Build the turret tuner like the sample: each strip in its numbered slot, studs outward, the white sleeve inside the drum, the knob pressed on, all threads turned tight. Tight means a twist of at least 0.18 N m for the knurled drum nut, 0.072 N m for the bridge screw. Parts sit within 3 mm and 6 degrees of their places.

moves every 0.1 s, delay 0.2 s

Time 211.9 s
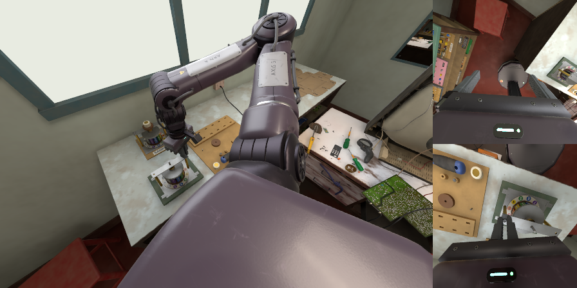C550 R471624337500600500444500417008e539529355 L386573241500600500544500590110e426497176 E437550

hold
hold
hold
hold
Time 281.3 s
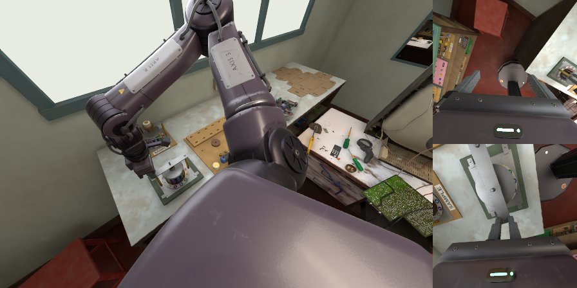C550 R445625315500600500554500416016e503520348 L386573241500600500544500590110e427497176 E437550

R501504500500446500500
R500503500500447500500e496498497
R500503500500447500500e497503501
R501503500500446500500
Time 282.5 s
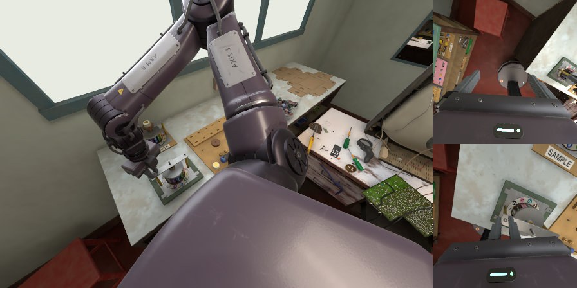C550 R445625316500600500534500594010e502516346 L386573241500600500544500590110e426497176 E437550

hold
hold
R501503499500519500500e498508504
R501503499500539500500
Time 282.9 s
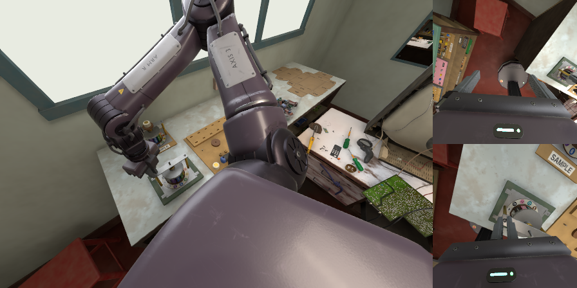C550 R445625316500600500530500595008e502516346 L386573241500600500544500590110e426497176 E437550

R501504499500546500500
R501504499500547500500
R501504499500547500500
R501504500500544500500e499511505
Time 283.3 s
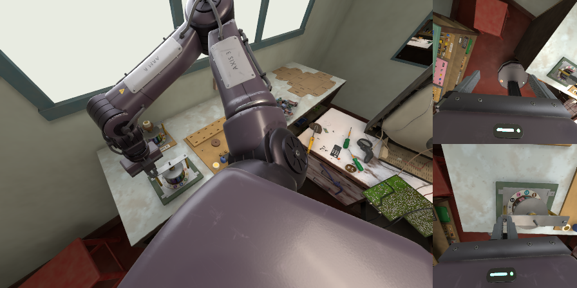C550 R445625316500600500574500567008e502519348 L386573241500600500544500590110e426497176 E437550

R501504500500528500500e498510504
R501504500500511500500
hold
hold
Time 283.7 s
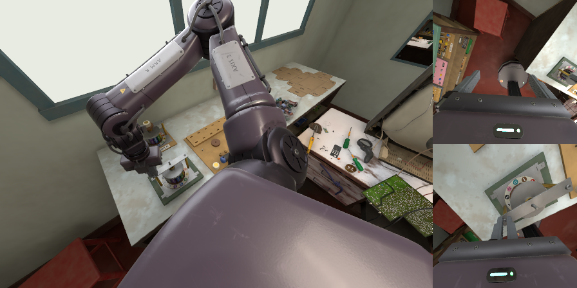C550 R445625316500600500597500523008e503522349 L386573241500600500544500590110e426497176 E437550

R501504499500520500500
R501504499500539500500
R501504500500546500500
R501504500500547500500
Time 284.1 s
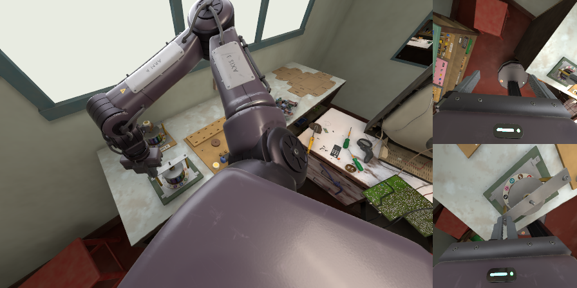C550 R445625316500600500600500503008e503522350 L386573241500600500544500590110e426497176 E437550

R501504500500548500500e497502500
R501504500500545500500
R501504500500528500500
R501504499500510500500
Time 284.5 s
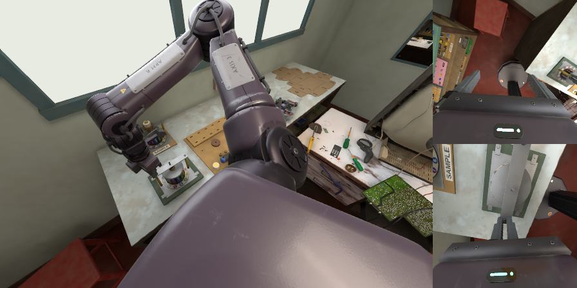C550 R445625316500600500579500439008e503524350 L386573241500600500544500590110e426497176 E437550

hold
R501504499500501500500
R501504499500504500500
R502504500500520500500
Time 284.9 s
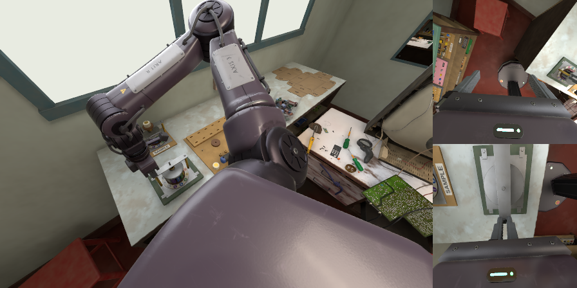C550 R445625316500600500568500427008e503524350 L386573241500600500544500590110e426497176 E437550

R501504499500537500500e497502500
R502504499500546500500e497499498
R502504499500547500500e498502500
R502504499500547500500e498507502
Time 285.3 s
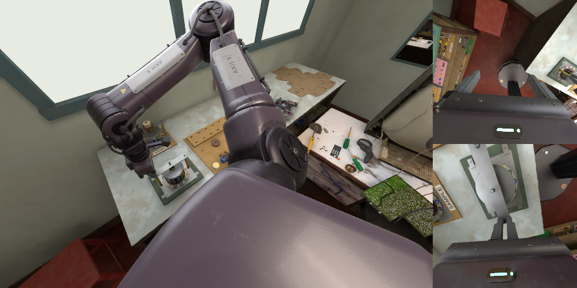C550 R445625316500600500537500407008e503524350 L386573241500600500544500590110e426497176 E437550

R502504499500544500500e497508502
R502504499500528500500e498506502
hold
hold
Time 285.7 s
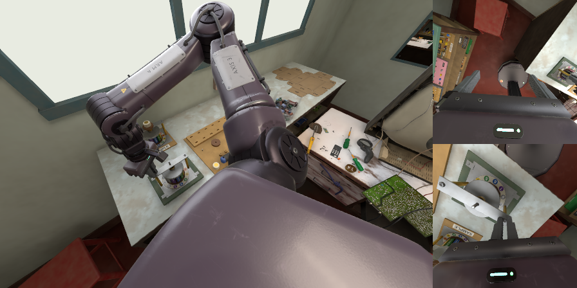C550 R445625316500600500475500403008e503525351 L386573241500600500544500590110e426497176 E437550

hold
R501500500500500500500
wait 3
R501499499
hold
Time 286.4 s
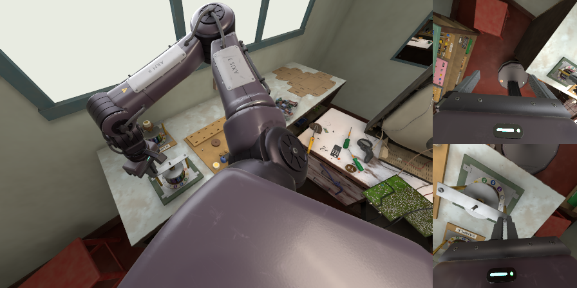C550 R446625316500600500471500404008e504525351 L386573241500600500544500590110e427497176 E437550

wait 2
R501500499500500500510
R501502499500501500508
R501504499
hold
R502505502500495499500
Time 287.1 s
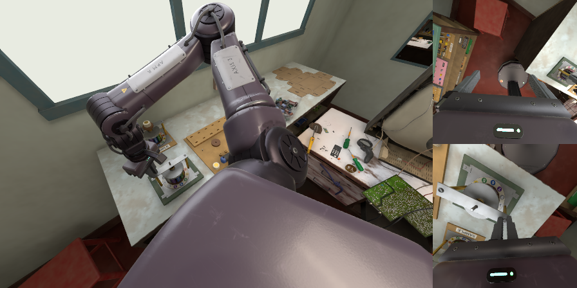C550 R445625315500600500471500404008e504525351 L386573241500600500544500590110e427496176 E437550

R502505502500474499500
R502505501500453500500
R502505501500444500500e497496497
R502505500500442500500e497496497
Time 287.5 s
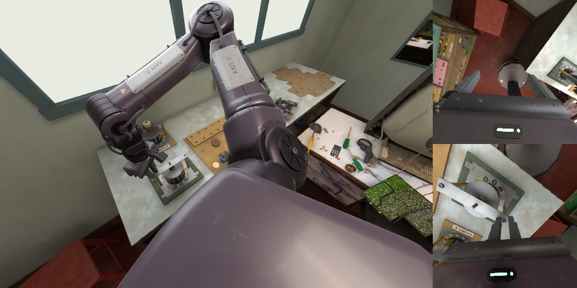C550 R445625316500600500487500401016e503524351 L386573241500600500544500590110e426497176 E437550

R502505500500442500500e495494495
R501505500500442500500e495493495
R500505501500441500500e495493494
R500505501500441500500e495493494
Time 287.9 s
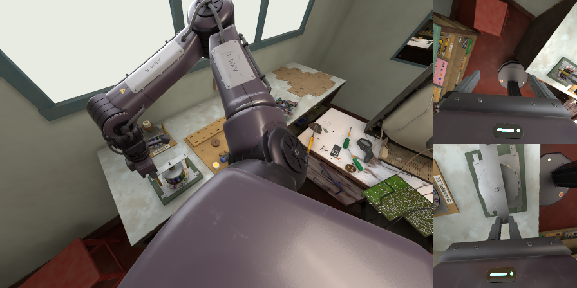C550 R445625316500600500565500424016e502521349 L386573241500600500544500590110e426497176 E437550

R501505499500442500500e495493494
R501505500500442500500e496494495
R502505500500442500500e497501500
R502505500500442500500e497502501
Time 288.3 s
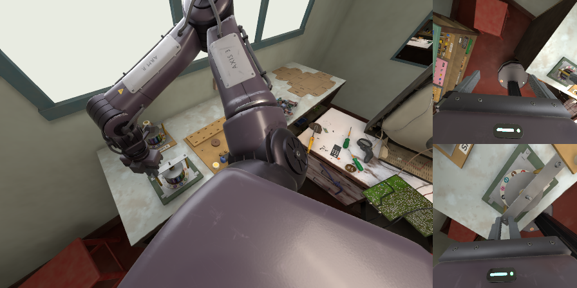C550 R445625316500600500600500501016e502517346 L386573241500600500544500590110e426497176 E437550

R502505500500442500500e497503501
R502505500500446500484e498504501
R502505501500462500500e498503501
R502505501500479500500
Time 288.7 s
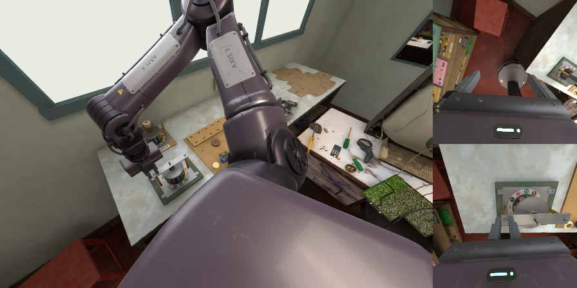C550 R445625316500600500563500577016e501516346 L386573241500600500544500590110e426497176 E437550

R502505500500491500500
hold
hold
hold
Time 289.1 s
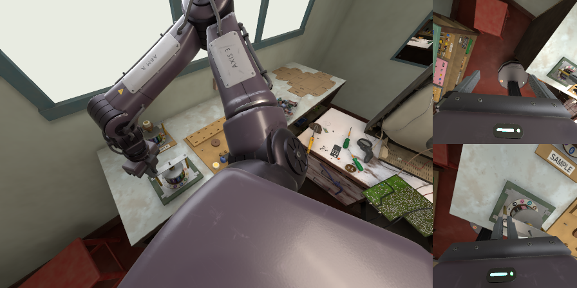C550 R445625316500600500530500595008e502516346 L386573241500600500544500590110e426497176 E437550

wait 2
R501505499500519500500
R501505499500538500500
R501505499500546500500
R501505499500548500500e499512506
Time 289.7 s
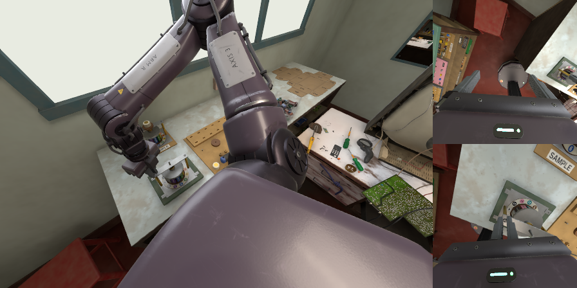C550 R445625316500600500540500592008e502516346 L386573241500600500544500590110e426497176 E437550

R501505499500548500500e499513507
R501505499500544500500e499511506
R501505499500528500500
R501505500500511500500
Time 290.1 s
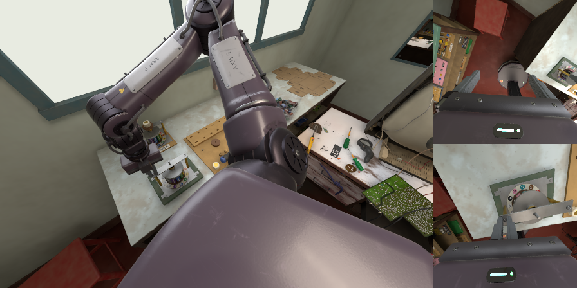C550 R445625316500600500589500546008e502520348 L386573241500600500544500590110e426497176 E437550

hold
hold
R501505500500521500500
R501505500500540500500
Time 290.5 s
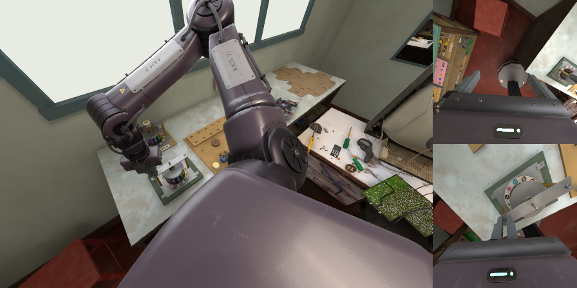C550 R445625316500600500597500523008e503521349 L386573241500600500544500590110e426497176 E437550

R501505500500547500500
R501505500500547500500e498511504
R501505499500547500500
R501505499500544500500e497501500
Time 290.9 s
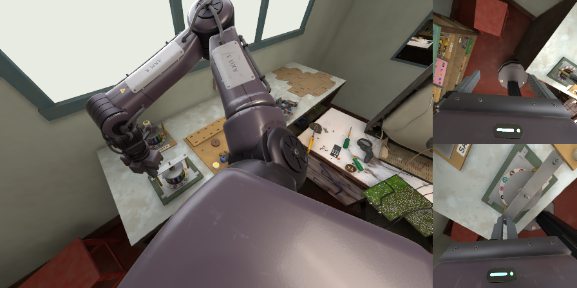C550 R445625316500600500597500478008e503522350 L386573241500600500544500590110e426497176 E437550

R501505500500529500500e496497497
hold
hold
hold
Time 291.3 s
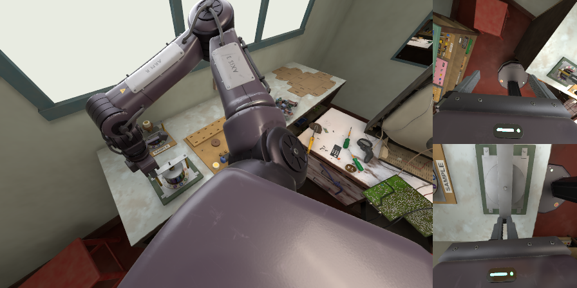C550 R445625316500600500570500428008e503523350 L386573241500600500544500590110e426497176 E437550

R500500500500500500500
hold
hold
hold
R501499499
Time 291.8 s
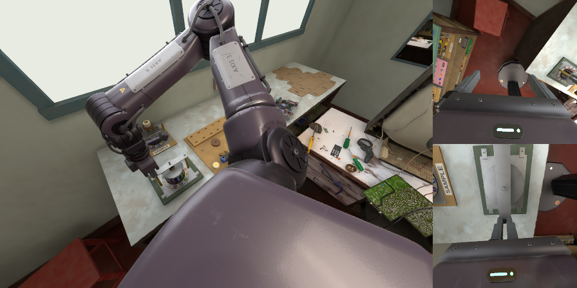C550 R445624316500600500569500427008e503522349 L386573241500600500544500590110e427496176 E437550

hold
hold
hold
R501499499500500500510
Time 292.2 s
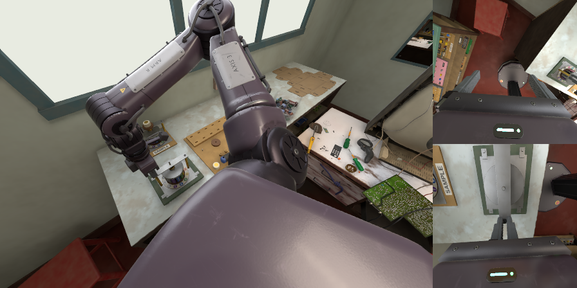C550 R446624315500600500569500427008e503522349 L386573241500600500544500590110e427496176 E437550

R501499499500500500508
hold
hold
hold
R501497500500501500500
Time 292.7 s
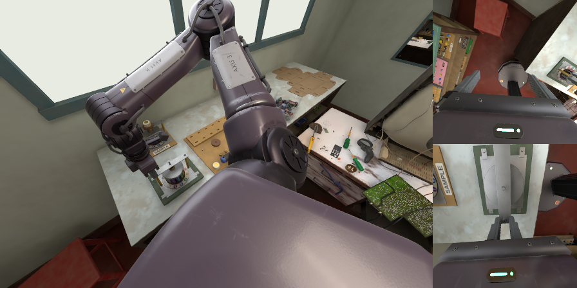C550 R446624315500600500569500427018e503522349 L386573241500600500544500590110e427496176 E437550

R501493500
R503483501
R506471504500499500500
R514471513500496500500
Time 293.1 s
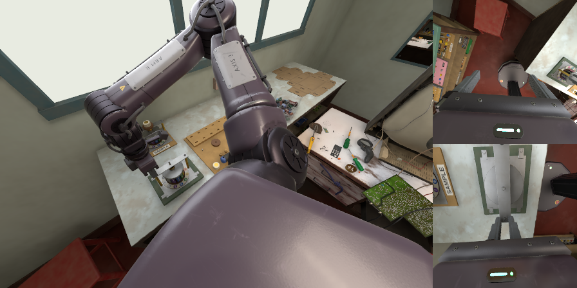C550 R446622316500600500568500427016e504522349 L386573241500600500544500590110e427496176 E437550

R524480523500493500540e535492503
R534493534500489500540e544500506
R541505542501485500540e549507506
R543512545501483500540e549509503
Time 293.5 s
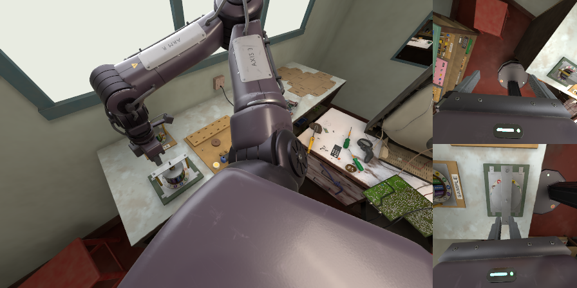C550 R453612324500600500574500432016e516518350 L386573241500600500544500590110e427496176 E437550

R543513544500482500540e547511500
R540511540500483500527e542514498
R535510535501485500500e536521499
R532509532501487499500e530520498
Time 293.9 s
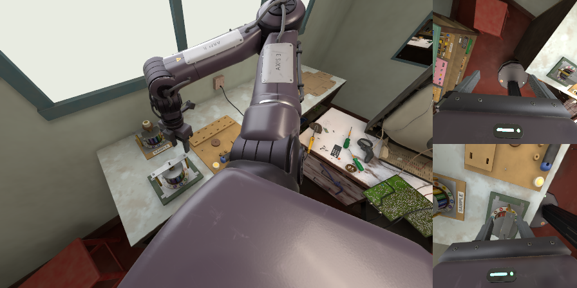C550 R471617343499600499588500453059e539523352 L386573241500600500544500590110e426496175 E437550

R532509532501487499500e523501492
R533509533501486500500e515476484
R535508534502486500500e510471483
R537511536501485500500e508481487
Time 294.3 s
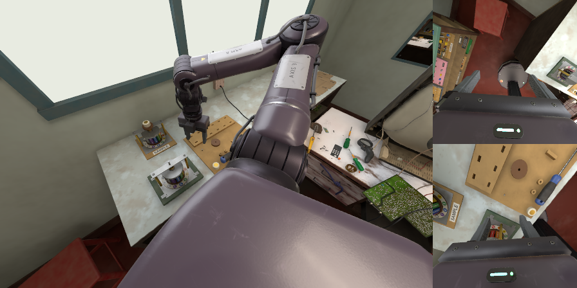C550 R484621357499600499596500473064e553529350 L386573240500600500544500590110e426497175 E437550

R537514536501485500500
R531519530501487500500
R521523521501491500500
R511527510500495499500
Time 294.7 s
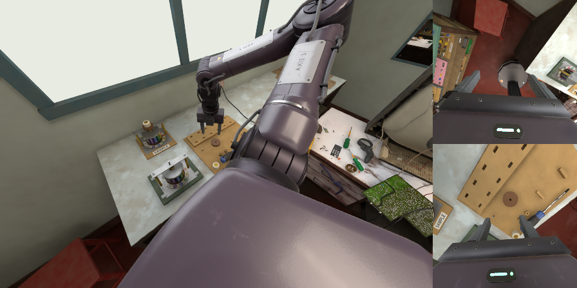C550 R499627373499600500600501495064e557519344 L386573241500600500544500590110e426497176 E437550

R504529502
R501528498501500500500
R501526498
R501519499
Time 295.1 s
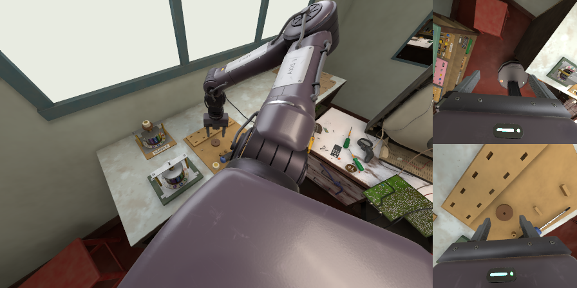C550 R503640377500600499600500502064e556524347 L386573240500600500544500590110e426496175 E437550

R500511498
R500504499
hold
hold
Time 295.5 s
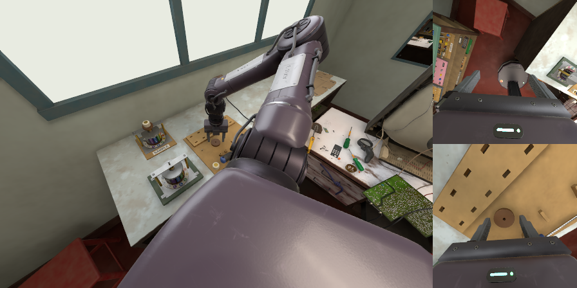C550 R503647377500600500600500501064e555530349 L386573240500600500544500590110e426496175 E437550

hold
R500502498
R500506497
R500507497
R500507498
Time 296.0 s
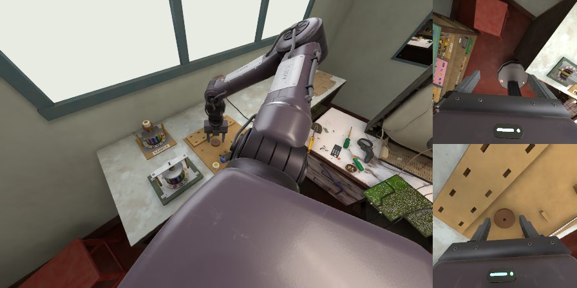C550 R503648377500600500600500501064e555531350 L386573240500600500544500590110e426496176 E437550

R500504498
R500501498500500500478
hold
R501499499
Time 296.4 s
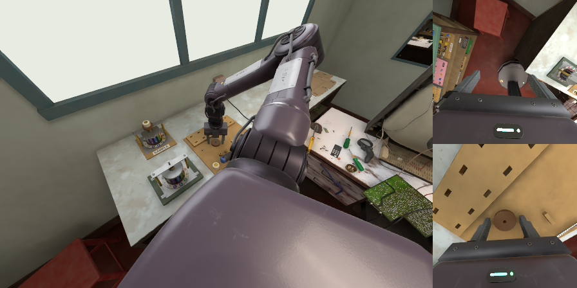C550 R503651377500600500600500501064e555534351 L386573240500600500544500590110e426496175 E437550

hold
hold
hold
hold
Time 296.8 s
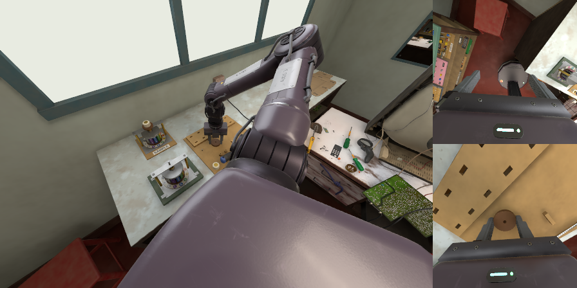C550 R503651377500600500600500501048e555534351 L386573240500600500544500590110e426496175 E437550

R501495498500500500493
R501490498500500500504
R501478499
R499466498
R494458491
R487456483
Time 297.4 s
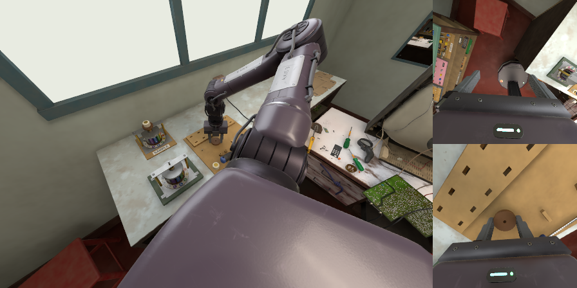C550 R503647377500600500600500501048e555530349 L386573240500600500544500590110e426496175 E437550

R477462473
R468470463
R463476457e489507509
R461479455e480505512
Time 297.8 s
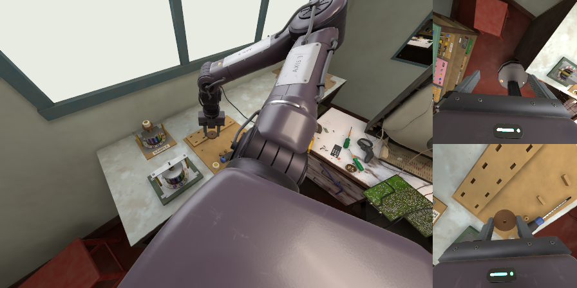C550 R497629370500600500600500501048e557521345 L386573240500600500544500590110e426496176 E437550

R460480454e469495510
R459480454e461482505
R459480453e455474499
R460481453
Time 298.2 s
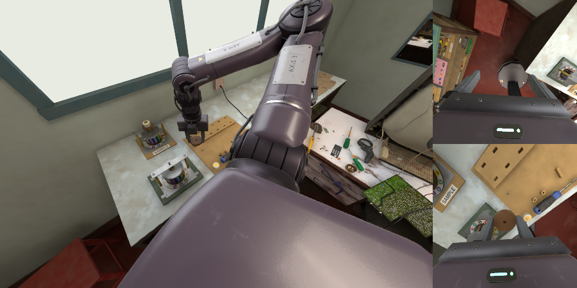C550 R480620351500600500600500501048e549522349 L386573241500600500544500590110e426496176 E437550

R465488459
R472496467
R482505479
R491511490
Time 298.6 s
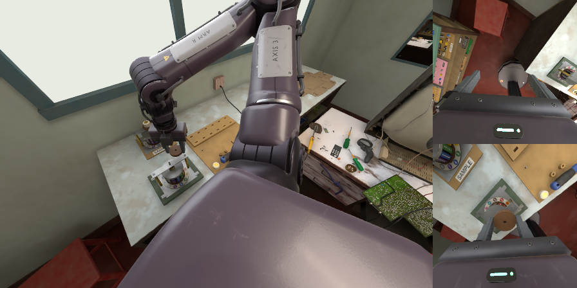C550 R464613332501600501600499501048e530511347 L386573241500600500544500590110e427496176 E437550

R497510497
R499506499
hold
hold
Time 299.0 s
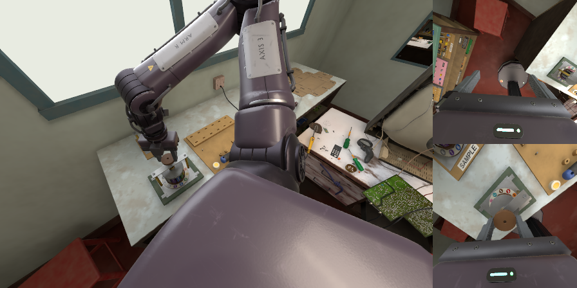C550 R459616326500600500600500501048e522510346 L386573241500600500544500590110e427496176 E437550

hold
R501500499
R501502499
R501503499
R500503499
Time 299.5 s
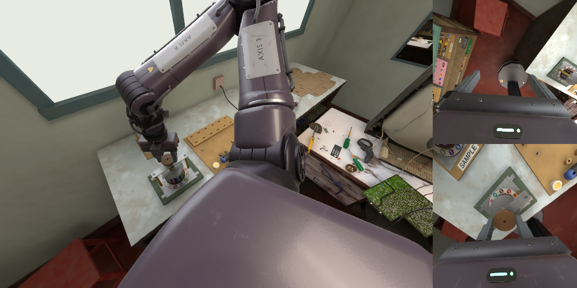C550 R458617327500600500600500501048e521510346 L386573241500600500544500590110e427496176 E437550

R500504499
R501504499501500500500
R501503499
hold
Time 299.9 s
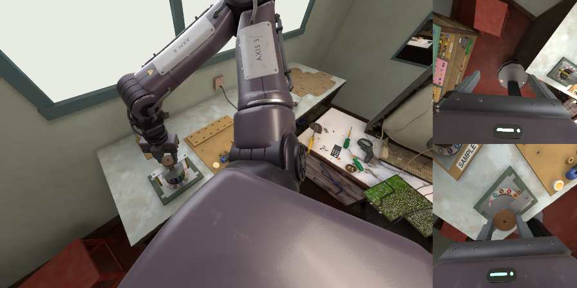C550 R458619326500600500600500502048e520511347 L386573241500600500544500590110e427496176 E437550

hold
hold
R501502499
R501505499
R501507500
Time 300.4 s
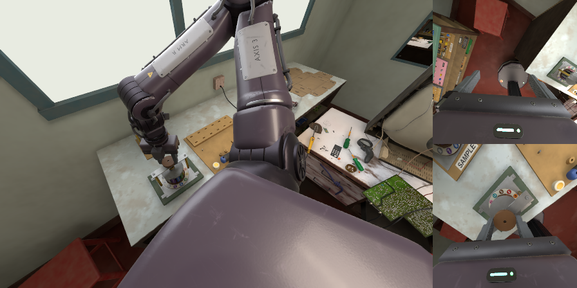C550 R458620326500600501600500501048e519511347 L386573241500600500544500590110e427496176 E437550

R501507500
R501505499
R501502499500500500510
R501500499500500500509
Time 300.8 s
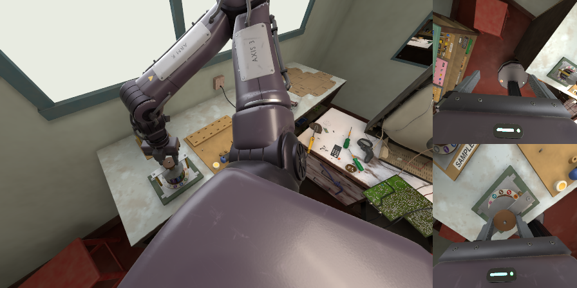C550 R459623326500600500600500502048e518512347 L386573241500600500544500590110e427496176 E437550

hold
hold
hold
hold
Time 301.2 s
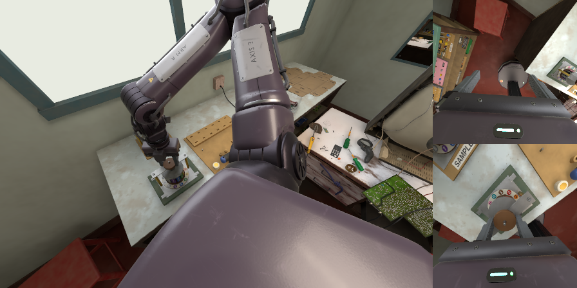C550 R459624326500600500600500502048e518512347 L386573241500600500544500590110e427496176 E437550

hold
R500494499
R501488499
R504481500
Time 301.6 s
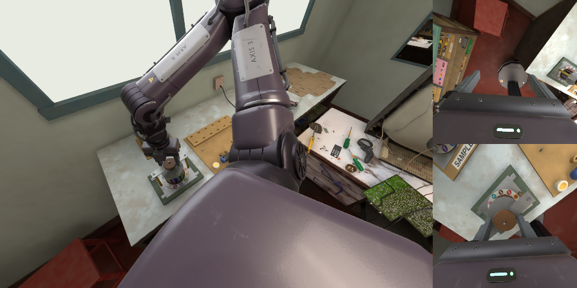C550 R459624326500600500600500502057e518512347 L386573241500600500544500590110e427496176 E437550

R509476502500501500489
R520479505
R532488508500502500500
R543501513500503500500
